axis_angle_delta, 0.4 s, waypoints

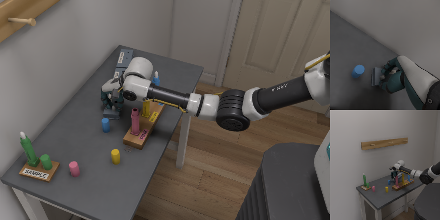R 598 -426 42, -1 0 -100, 91 -42 -1, 24, tips 15 27 125, 23 66 126, 7 66 125, -10 40 66, -22 39 60. Base. Camera 377 353 833, 3 -71 -71, -99 -10 5

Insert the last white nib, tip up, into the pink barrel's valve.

position: 0.0 0.0 0.0; gripper: 1.1; thumb: 0.0 0.7 0.0; index: 0.0 -0.7 0.0; middle: 0.0 -0.5 0.0; ring: 0.0 0.0 0.0; little: 0.0 0.0 0.0
base: 0.0 0.0 0.0
